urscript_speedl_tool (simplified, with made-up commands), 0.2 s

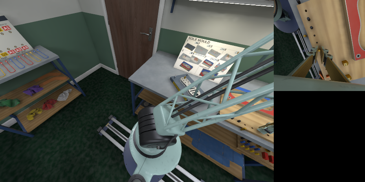R 737 546 160, 0 100 0, 87 0 50, 10. Base. Camera 595, 0 77 63, 100 0 0

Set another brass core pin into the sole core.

speedl(in_tool([0.019, -0.002, -0.099, 0.00, 0.00, -0.04]), a=5)
rq_move(254)
set_base([0.000, 0.000, 0.00])
